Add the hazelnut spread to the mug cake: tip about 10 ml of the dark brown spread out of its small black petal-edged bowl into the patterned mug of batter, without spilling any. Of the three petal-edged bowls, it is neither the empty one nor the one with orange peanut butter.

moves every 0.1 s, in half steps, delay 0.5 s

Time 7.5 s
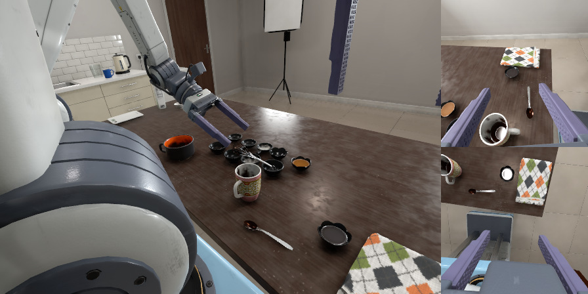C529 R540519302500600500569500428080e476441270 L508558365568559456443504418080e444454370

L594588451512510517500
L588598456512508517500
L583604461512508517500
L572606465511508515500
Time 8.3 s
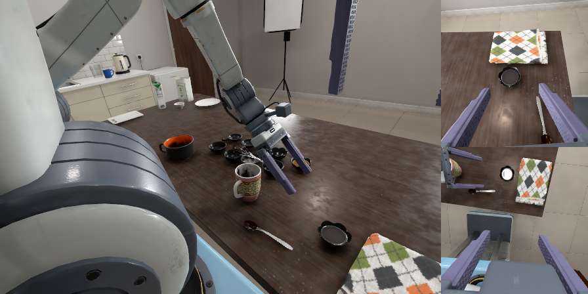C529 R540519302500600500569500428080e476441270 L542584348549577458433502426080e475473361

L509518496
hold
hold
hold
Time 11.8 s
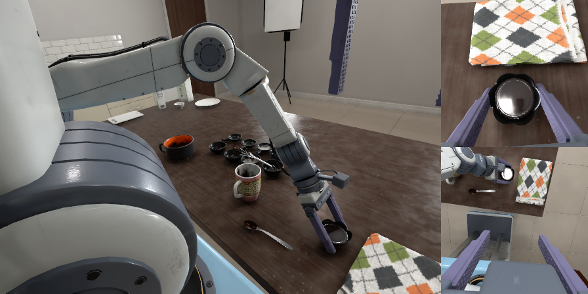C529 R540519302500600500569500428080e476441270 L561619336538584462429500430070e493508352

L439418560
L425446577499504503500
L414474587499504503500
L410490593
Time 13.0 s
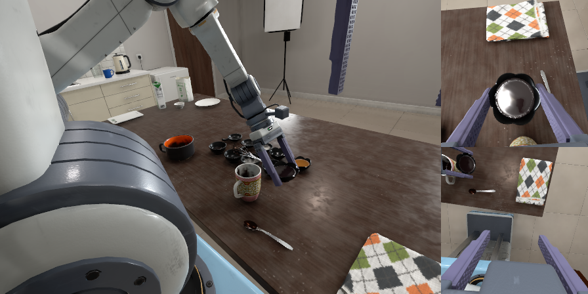C529 R540519302500600500569500428080e476441270 L534589364536584460426500433070e474476368

L440502562525502522500
L455500546526502523500
L473500532522500519500
L483498521517500514500
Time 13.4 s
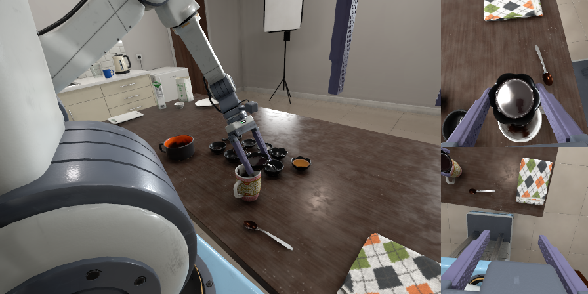C529 R540519302500600500569500428080e476441270 L519589380535585460425500434070e466474378

hold
hold
hold
hold
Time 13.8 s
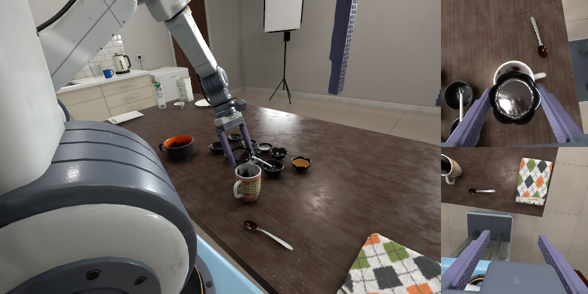C529 R540519302500600500569500428080e476441270 L509589390524593471424500435070e462471380

hold
hold
hold
hold
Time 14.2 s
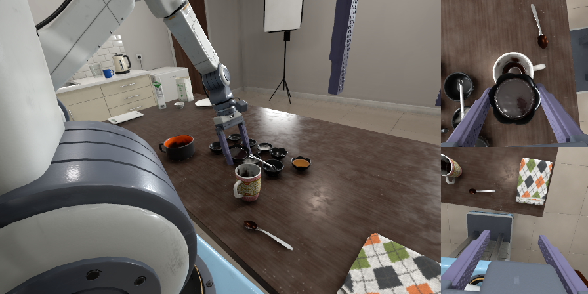C529 R540519302500600500569500428080e476441270 L507589392520595477424500435070e462470378

L501500502503500503500
L498500501508500507500
L498500501516500512500
L498500501524500520500
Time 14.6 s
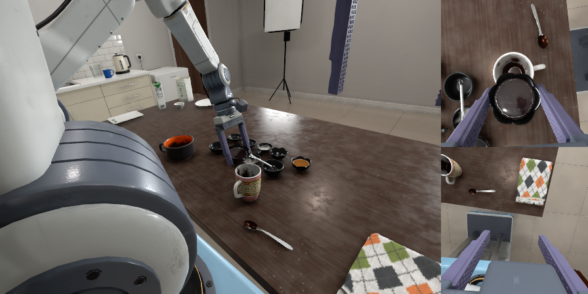C529 R540519302500600500569500428080e476441270 L507589392520595477424500435070e462470378

L498500501531500525500
L498498501535500528500
L500498500535500530500
L501498502537500529500
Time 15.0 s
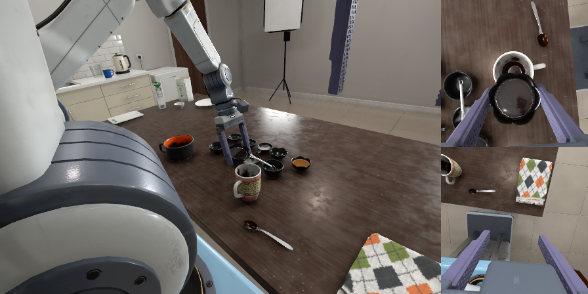C529 R540519302500600500569500428080e476441270 L507589392517596479424499435070e462470377

L501498502538500531500
L501496502538500531500
L503494501538500531500
L502492499538500531500
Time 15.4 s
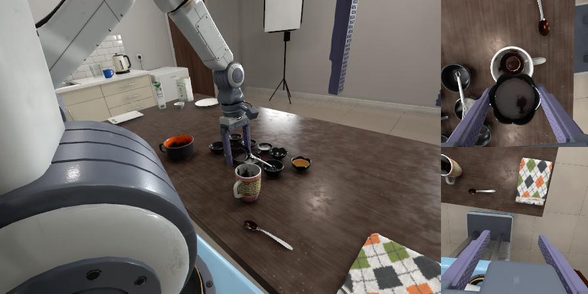C529 R540519302500600500569500428080e476441270 L507589392503600496424499435070e465469371

L502492499538500531500
L504490498537500529500
L504488498537500529500
L505488496537500529500
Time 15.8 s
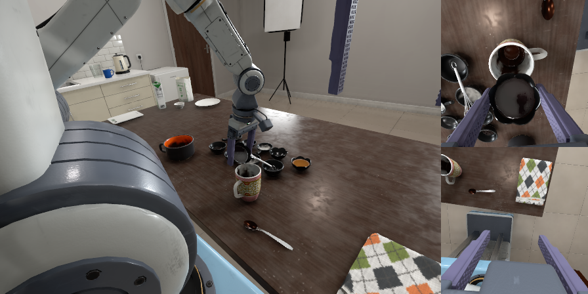C529 R540519302500600500569500428080e476441270 L507589392485597516424499435070e472471363

L505488496537500529500
L505490496534500526500
L503492497527500521500
L501494497520500515500
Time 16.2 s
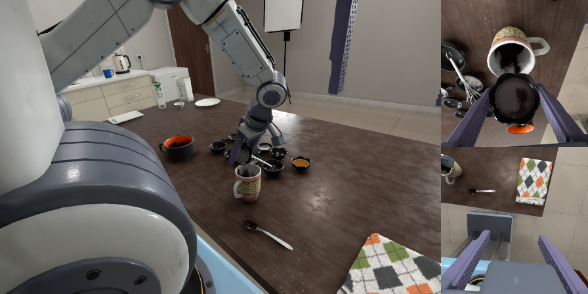C529 R540519302500600500569500428080e476441270 L507588392468588536424499435070e479477356

L501496497514500511500
L501496497509502509500
L501498497507500506500
L500498500507500506500
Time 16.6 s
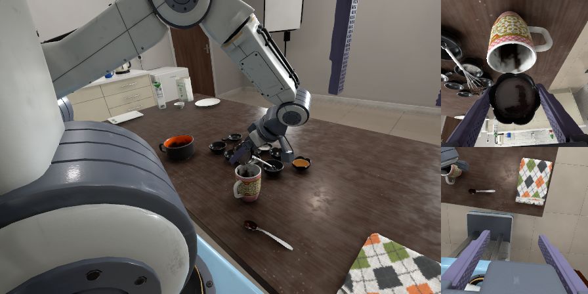C529 R540519302500600500569500428080e476441270 L508586391455572552424500435070e486486350

L500498500507500506500
L500498500507500506500
L501498497506500504500
L501498497507500506500
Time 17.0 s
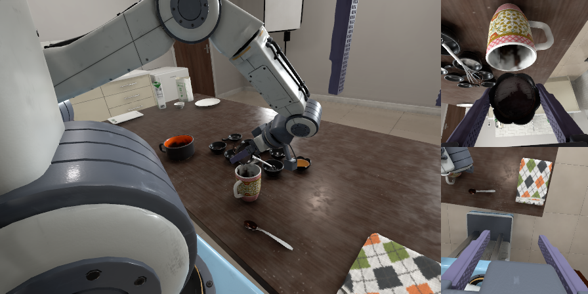C529 R540519302500600500569500428080e476441270 L508585390450565558424500435070e489491347

hold
L502498499505500506500
L500498500505500506500
L499498498507500506500
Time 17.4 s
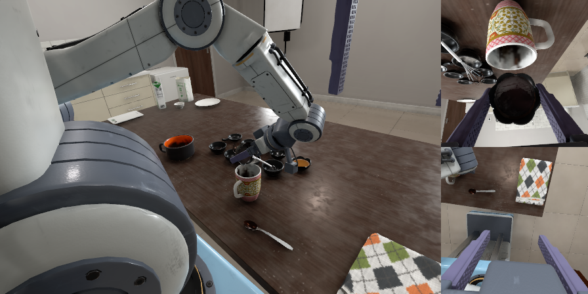C529 R540519302500600500569500428080e476441270 L508585390448561560424500435070e490494346

L499498498507500506500
L501498497506500504500
L502500499507500506500
L502498499507500506500
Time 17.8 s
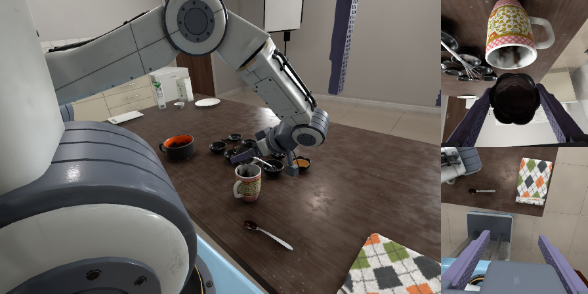C529 R540519302500600500569500428080e476441270 L509585390447557562424500435070e491496345

L502498499507500506500
L501498497507500506500
L499498498507500506500
L501498497506500504500
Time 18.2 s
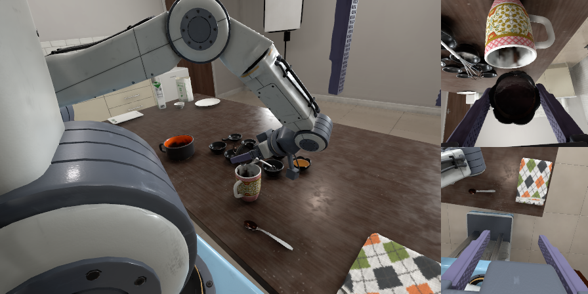C529 R540519302500600500569500428080e476441270 L509585390445553564424500435070e492499344

L500498500506500504500
L500500500504500505500
L500500500
hold
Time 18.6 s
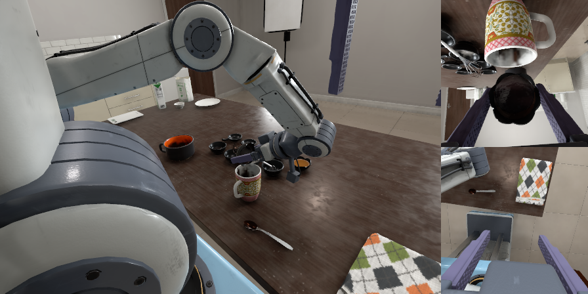C529 R540519302500600500569500428080e476441270 L509585390443549566424500435070e493502344

hold
hold
hold
hold
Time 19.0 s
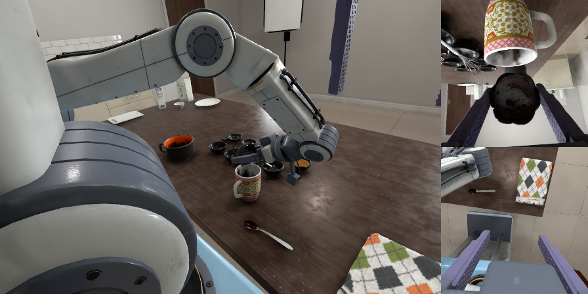C529 R540519302500600500569500428080e476441270 L509584389442545567424500435070e494504343

hold
hold
hold
hold
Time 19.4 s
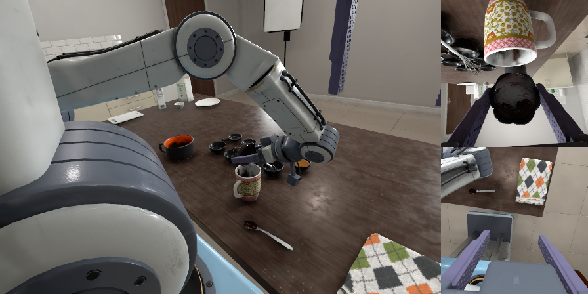C529 R540519302500600500569500428080e476441270 L509584389442545568424500435070e494505343

hold
hold
hold
hold
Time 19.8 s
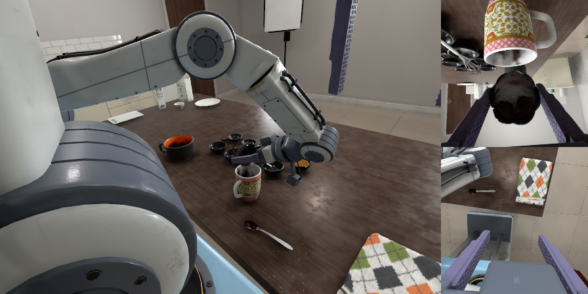C529 R540519302500600500569500428080e476441270 L509584389442545568424500435070e494505343

hold
hold
hold
hold
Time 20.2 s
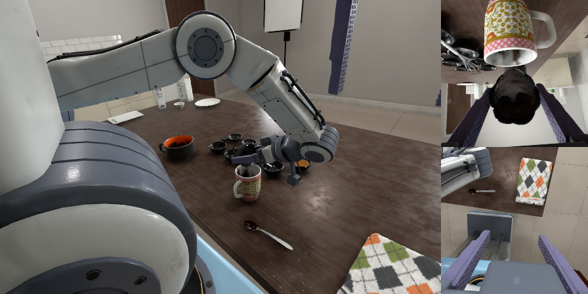C529 R540519302500600500569500428080e476441270 L509584389442545568424500435070e494505343

hold
hold
hold
L500500500497500497500
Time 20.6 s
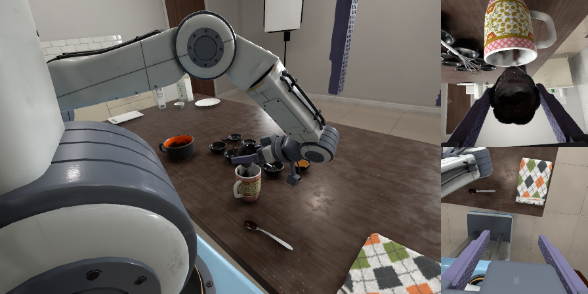C529 R540519302500600500569500428080e476441270 L509584389442545568424500435070e494505343

L498500501493500494500
L497502503485500487500
L497504503478500481500
L497506503471500476500
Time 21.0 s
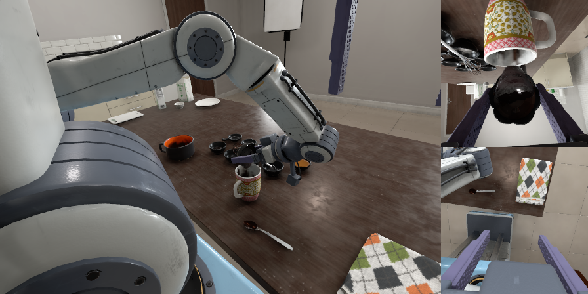C529 R540519302500600500569500428080e476441270 L509584389442545568424500435070e494505343

L496506502467500471500
L496506502465500470500
L498508501464500468500
L500508500463500471500
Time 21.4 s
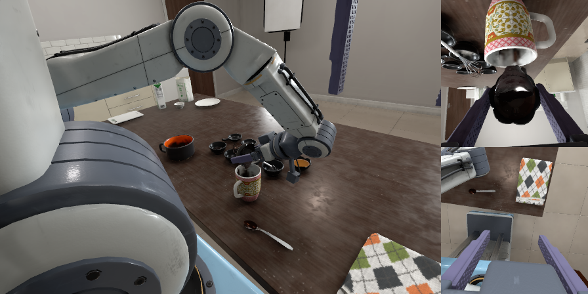C529 R540519302500600500569500428080e476441270 L509585390444551565424500435070e493502343

L500508500463500471500
L500508500463500471500
L502506499464500468500
L501504497464498468500
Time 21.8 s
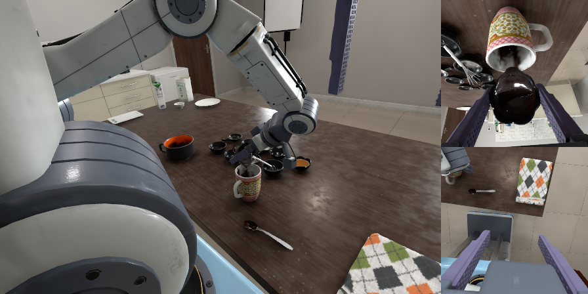C529 R540519302500600500569500428080e476441270 L508586390454570554424500435070e488490348

L503504497464498468500
L503502497463500471500
L504502498465500470500
L502500499465500470500
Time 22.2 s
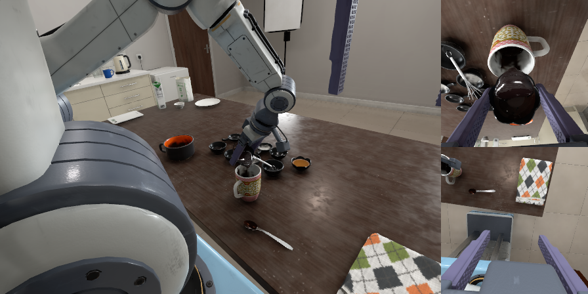C529 R540519302500600500569500428080e476441270 L508588390468587537424500435070e482479353

L502498499464500468500
L502498499464500468500
L502496499465500470500
L503498497465500470500
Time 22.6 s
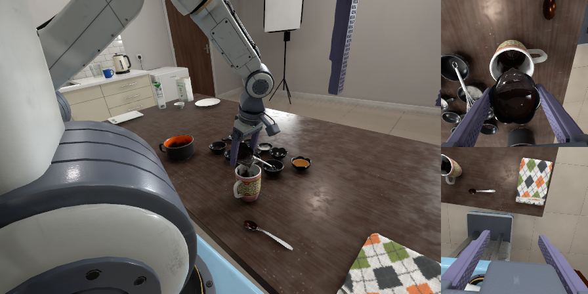C529 R540519302500600500569500428080e476441270 L508589390484597518424499435070e474472360

L503496497465500470500
L505498496464500468500
L505500496464500468500
L506500495464500468500
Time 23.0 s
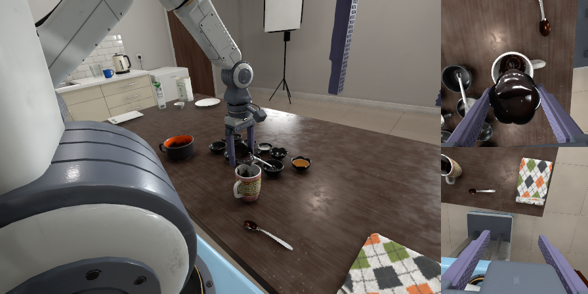C529 R540519302500600500569500428080e476441270 L509589389502600497424500435070e468469367

L506500495464500468500
L507498497465500470500
L505498498468500473500
L504496498475500478500
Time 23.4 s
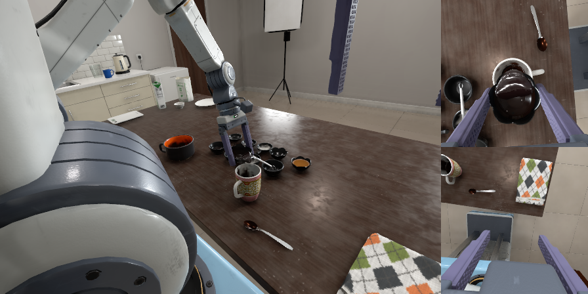C529 R540519302500600500569500428080e476441270 L509588389519595477424499435070e463469375

L504496498484500483500
hold
hold
hold
